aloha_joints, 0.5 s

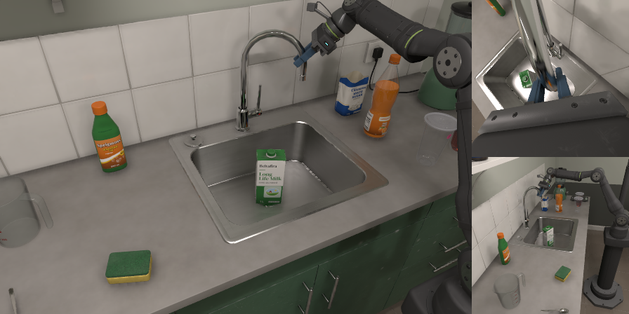R joints 99 41 46 39 76 -69, 38 -730 269, 56 -37 -74, -56 -83 0, 23. Camera 676 162 732, -34 -71 -62, -90 43 0
[1.734, 0.722, 0.799, 0.677, 1.331, -1.212, 0.21]

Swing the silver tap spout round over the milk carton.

[1.715, 0.656, 0.906, 0.659, 1.237, -1.157, 0.16]
